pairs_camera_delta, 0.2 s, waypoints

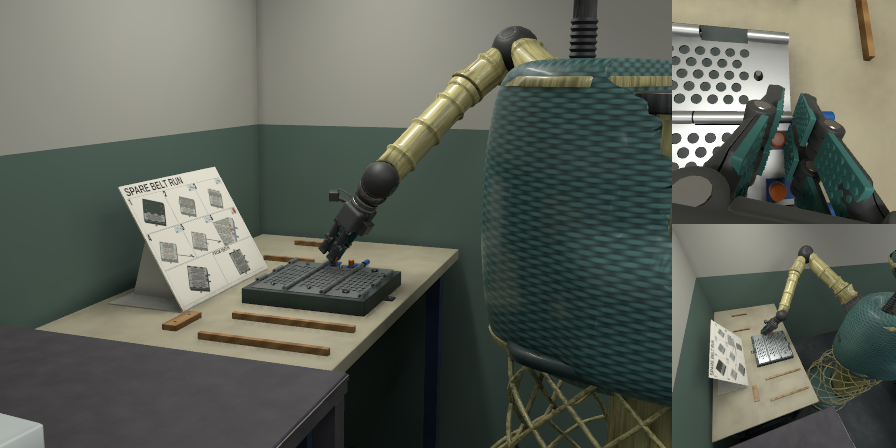R -10 64 1958, -49 72 49, 59 -15 80, 12. Base. Camera 1348, 0 -98 -18

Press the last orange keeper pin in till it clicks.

position x=+0 y=+2 z=+1 rotation rx=-0.3 ry=-0.2 rz=-0.4 grip=-12 | base forward=+0 left=+0 turn_left=+0.0
